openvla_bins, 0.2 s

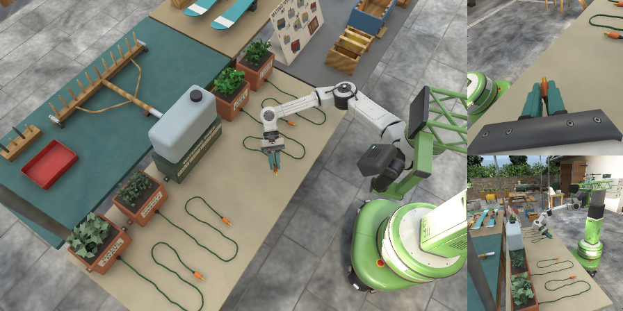R 180 48 1471, 13 98 12, -99 14 -7, 16. Base. Camera 1386, 0 -48 -88

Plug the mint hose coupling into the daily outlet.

112 137 118 129 155 176 0 128 128 128
